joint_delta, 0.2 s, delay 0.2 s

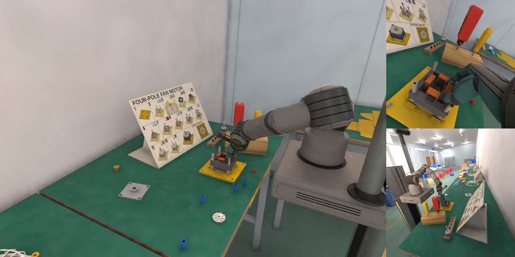R joints -94 68 -66 137 47 26 95, 378 1 62, 36 -2 -93, -3 -100 1, 12, tips 15 23 104, 13 59 105, 5 36 56. Torso joints 590. Base. Camera 82 858 577, 43 -81 -40, -88 -48 1

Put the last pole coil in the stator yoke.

R481492464506482521497507t498494500i499502501m500500504 B500500500
